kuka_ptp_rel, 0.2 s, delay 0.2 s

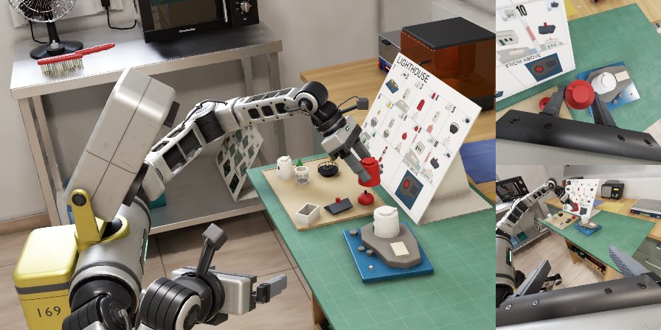R joints 29 75 33 115 -48 89 -15, 304 -285 278, 43 80 -42, 89 -46 5, 110. L joints 107 51 -88 82 -86 71 7, 595 258 140, 53 -26 -81, -44 -90 0, 47. Torso joints 224. Base. Camera 334 -1180 927, 0 89 -46, 99 -5 -10

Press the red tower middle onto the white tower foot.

R: PTP_REL {A1 -0.02, A2 -0.05, A3 0.06, A4 -0.01, A5 -0.01, A6 0.05, A7 0.01}
L: PTP_REL {A1 -1.61, A2 -2.00, A3 1.82, A4 -3.69, A5 4.06, A6 1.56, A7 -9.76}
L: GRIP(37.0)
